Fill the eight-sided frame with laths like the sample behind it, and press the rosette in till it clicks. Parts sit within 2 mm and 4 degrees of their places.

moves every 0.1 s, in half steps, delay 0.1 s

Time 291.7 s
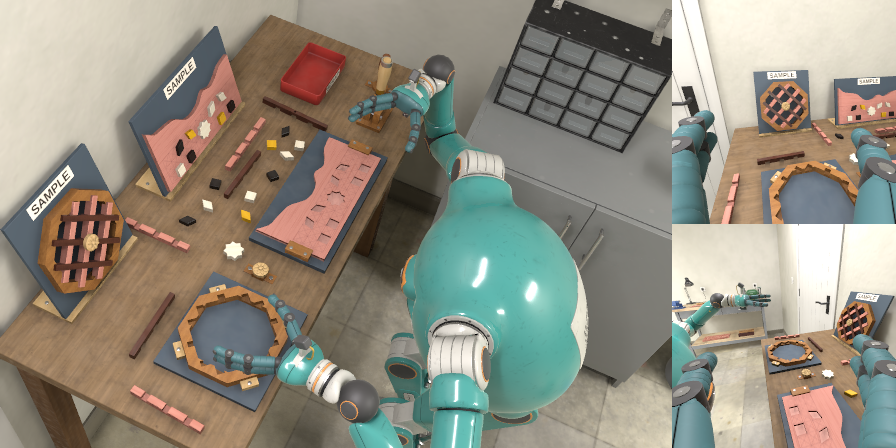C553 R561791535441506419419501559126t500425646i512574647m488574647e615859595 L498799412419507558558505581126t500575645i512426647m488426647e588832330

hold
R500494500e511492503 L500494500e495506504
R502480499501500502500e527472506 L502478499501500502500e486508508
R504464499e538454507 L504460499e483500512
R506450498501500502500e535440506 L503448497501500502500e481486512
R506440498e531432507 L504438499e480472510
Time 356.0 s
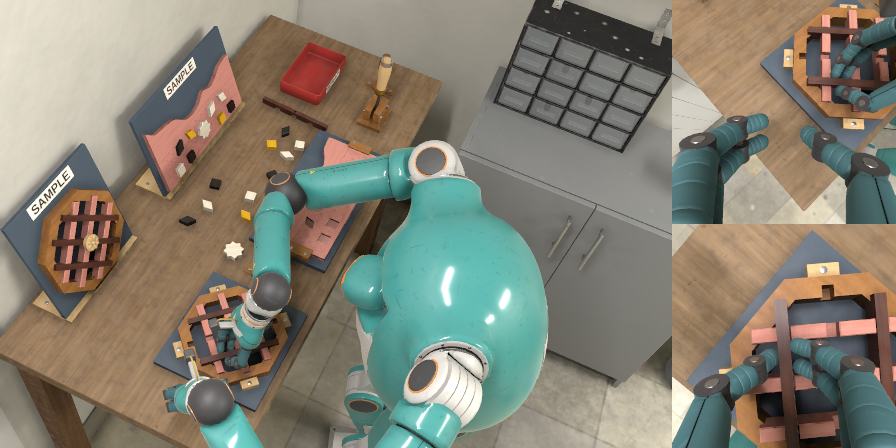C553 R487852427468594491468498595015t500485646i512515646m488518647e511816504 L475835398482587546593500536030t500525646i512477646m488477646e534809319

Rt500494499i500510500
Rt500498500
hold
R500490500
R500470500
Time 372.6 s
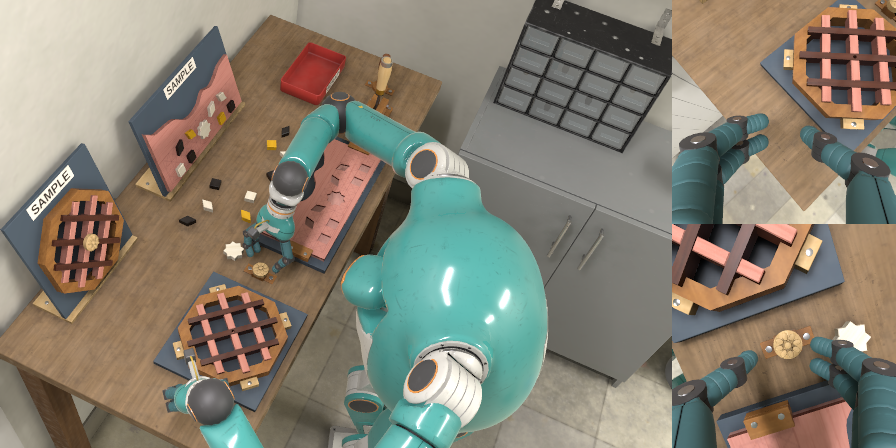C553 R502849485485597483425500566050t500466645i512533646m488533646e538810561 L475835398482587546593500536030t500525646i512477646m488477646e534808319

R492534495507502496500
R496532498
R500526500502500499500
R500514500
hold
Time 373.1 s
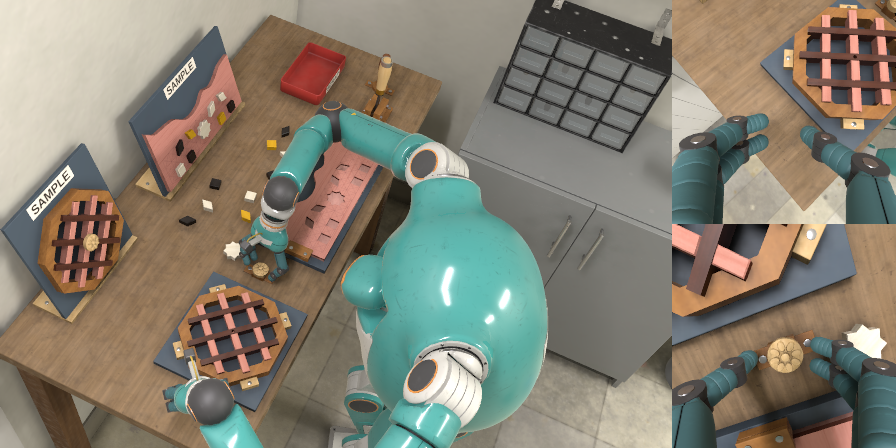C553 R501857484488599488426500567050t500466645i512533646m488533646e537814559 L475835398482587546593500536030t500525646i512477646m488477646e534808319

hold
hold
Rt500505500i500495500m500495500
hold
Rt500505500i500495500m500495500
Rt500505500i500495500m500495500
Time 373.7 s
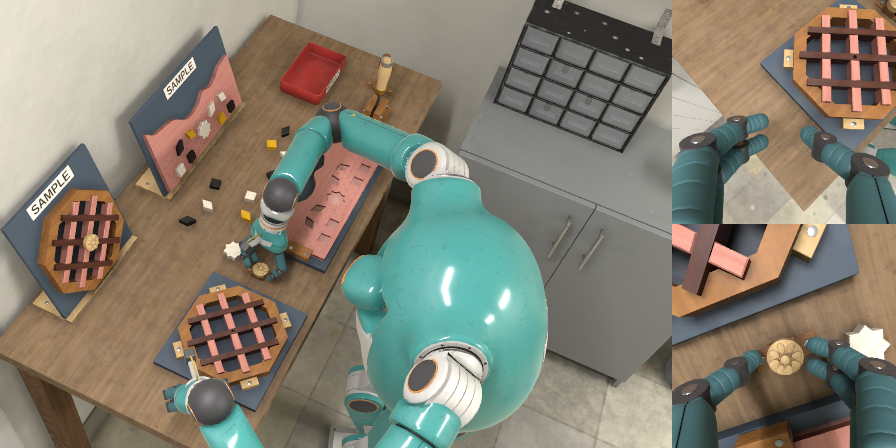C553 R501857484488598487426499567041t500470645i512529647m488529646e537814559 L475835398482587546593500536030t500525646i512477646m488477646e534808319

Rt500505500i500495500m500495500
Rt500505500i500495500m500495500
Rt500505500i500495500m500495500
Rt500505500i500495500m500495500
Rt500499500i500499500m500501500
Rt500503499i500498499m500498499
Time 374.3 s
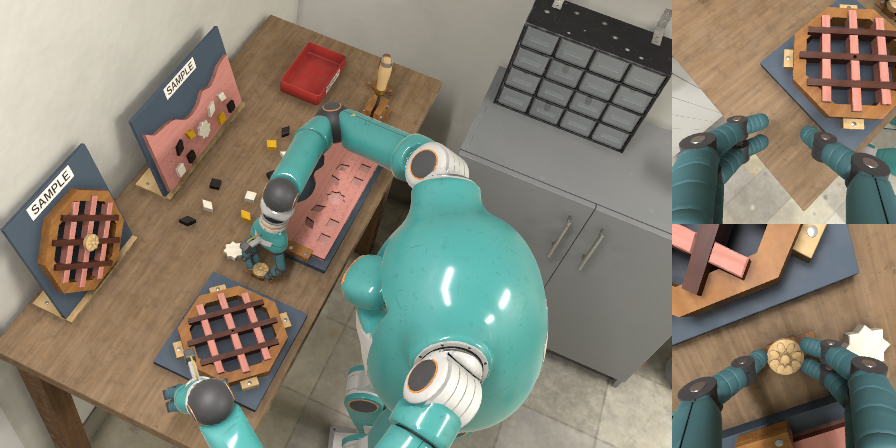C553 R501857484488598487426499567031t500475646i512523647m488524647e537814559 L475835398482587546593500536030t500525646i512477646m488477646e534808319

Rt500507497i500496498m500495498
Rt500510497i500494498m500493498
R500490500
R500470500
R498450489500494500500
R492440472500484500500
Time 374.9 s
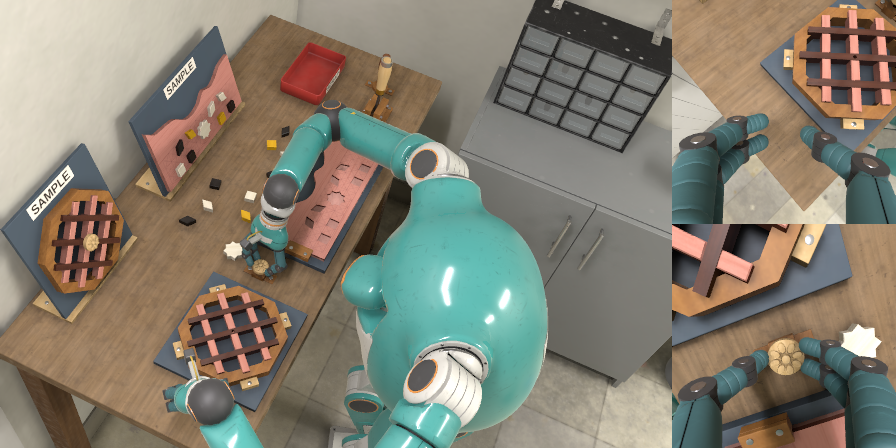C553 R501851483488598487425499566029t500477645i512522646m488523646e535811558 L475835398482587546593500536030t500525646i512477646m488477646e534808319

R487446456499474498500
R485464446499468498500
R483482440500464500500
R482490438500462500500
R482494438500462500500
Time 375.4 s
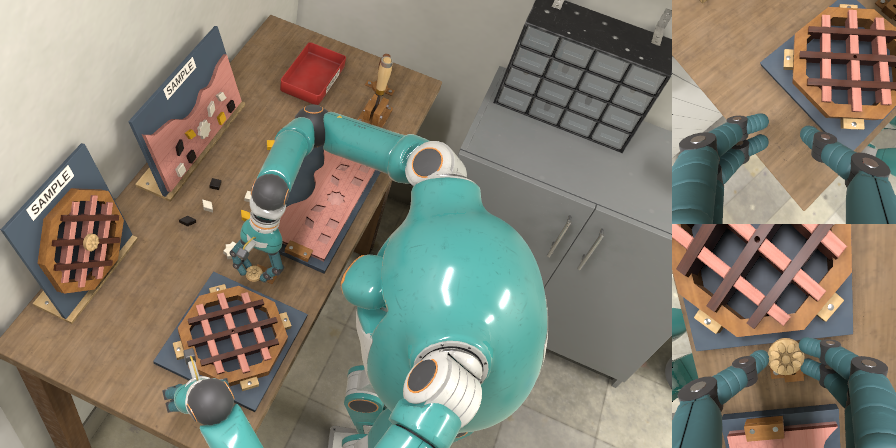C553 R496842467494598484407500537029t500477645i512522646m488523646e522808545 L475835398482587546593500536030t500525646i512477646m488477646e534808319

R483494440498464501500
R483496440498464501500
R482496438500464500500
R481500436500464500500
R482506433498466501500
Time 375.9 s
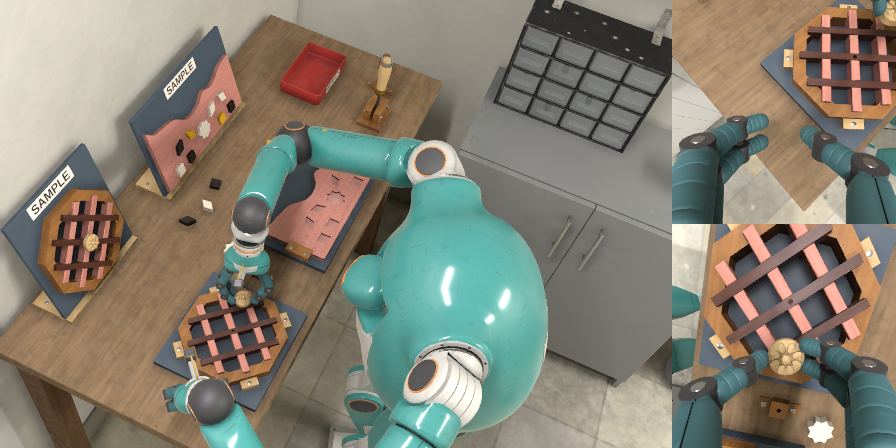C553 R491842450500598482400500503029t500477645i512522646m488523646e513806530 L475835398482587546593500536030t500525646i512477646m488477646e534808319

R484514441498474501500
R488520458
R492518476
R496510490500500500500
hold
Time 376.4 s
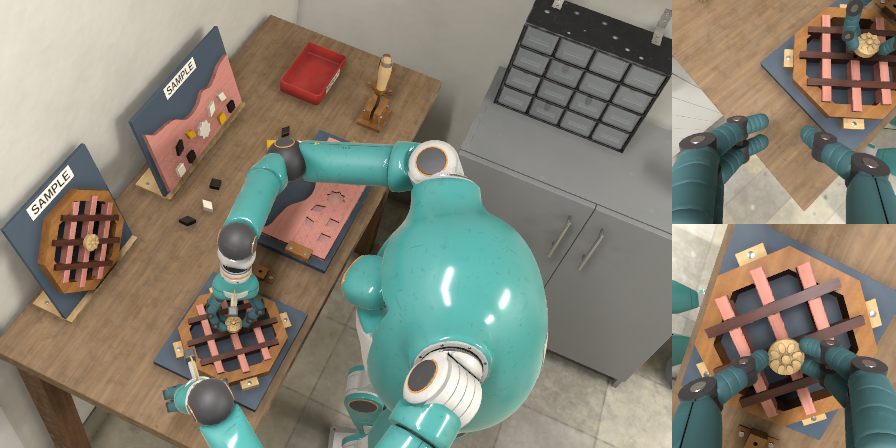C553 R489845442501598482400500495029t500477645i512522646m488523646e511807520 L475835398482587546593500536030t500525646i512477646m488477646e534808319

hold
hold
R501504502498500501500
R501508502498500504500
R500510500
R500510500499502503500
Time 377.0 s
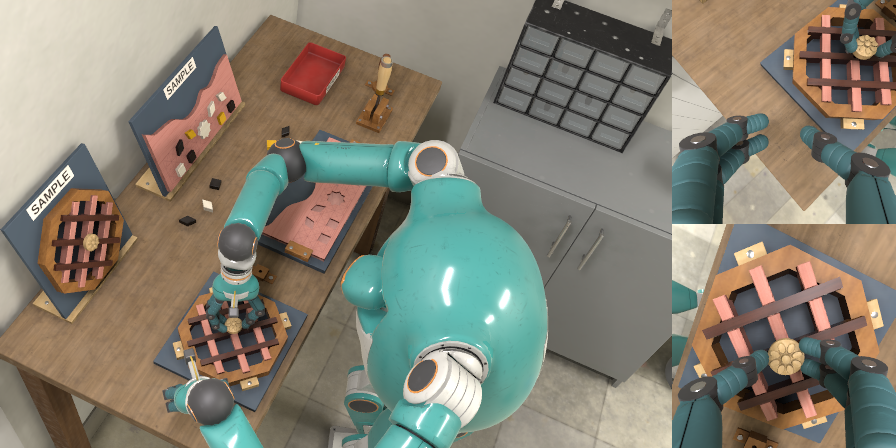C553 R489846442500598481400498495029t500477645i512522646m488523646e511808521 L475835398482587546593500536030t500525646i512477646m488477646e534808319

R502510499
R500510500
R500508500
R500508500
R500508500
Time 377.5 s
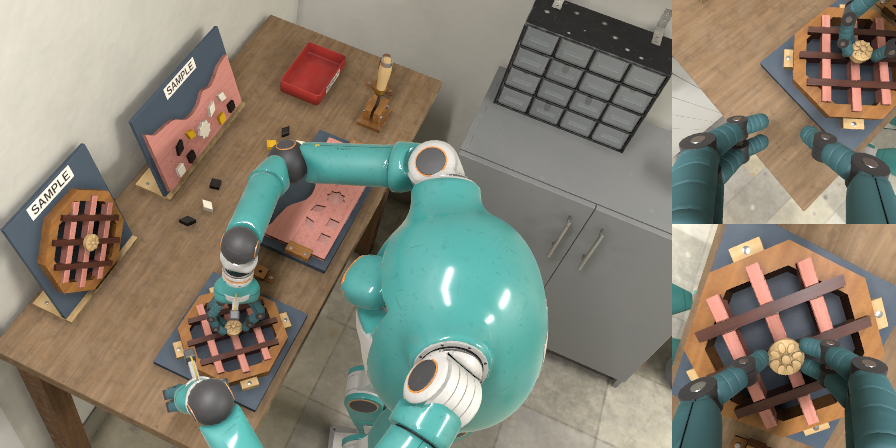C553 R489849442499598481400498496029t500477645i512522646m488523646e512809522 L475835398482587546593500536030t500525646i512477646m488477646e534808319

R500508500
hold
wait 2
R500500500t500504499i500497499m500496499
Rt500499500i500499500m500499500
Rt500499500i500502500m500502500
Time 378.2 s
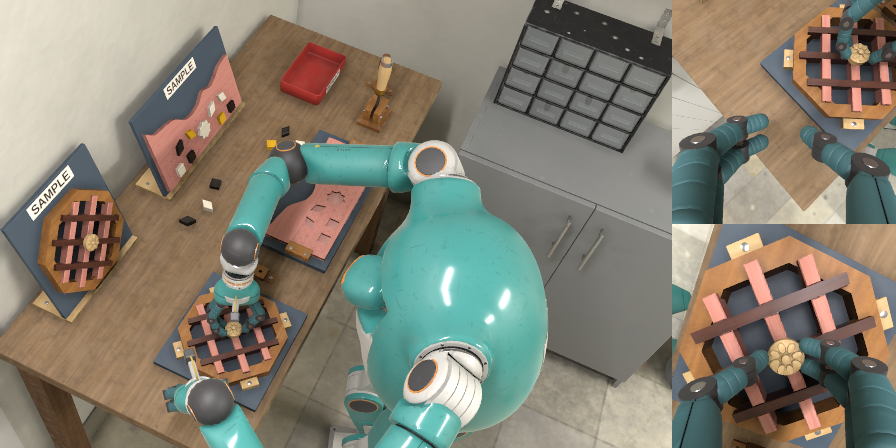C553 R489850442499598481400498496029t500477645i512522646m488523646e512810522 L475835398482587546593500536030t500525646i512477646m488477646e534808319

Rt500498500i500503500m500503500
Rt500497500i500504500m500504500
Rt500493500i500506500m500506500
hold
Ri500504500
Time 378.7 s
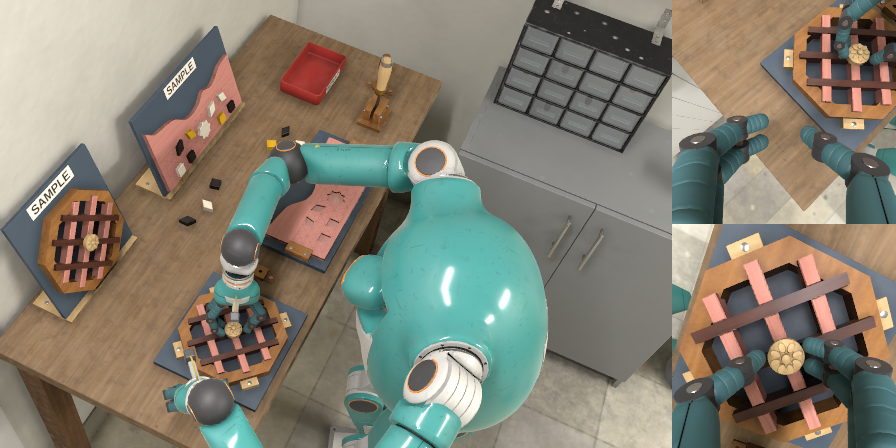C553 R489850442499598481400498496042t500470645i512529646m488530647e512810522 L475835398482587546593500536030t500525646i512477646m488477646e534808319

hold
hold
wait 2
R500494500
R500482500
R496474500498500501500
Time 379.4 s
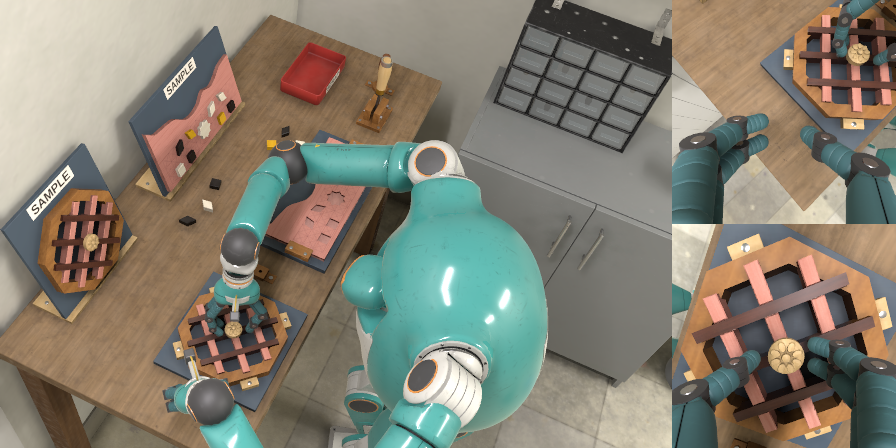C553 R489848442498598481400497496045t500468645i512531646m488531647e512809522 L475835398482587546593500536030t500525646i512477646m488477646e534808319

R486476500496500500500
R476484499493500497500
R467492500491500496500
R467502500491500496500
R477512501493500497500
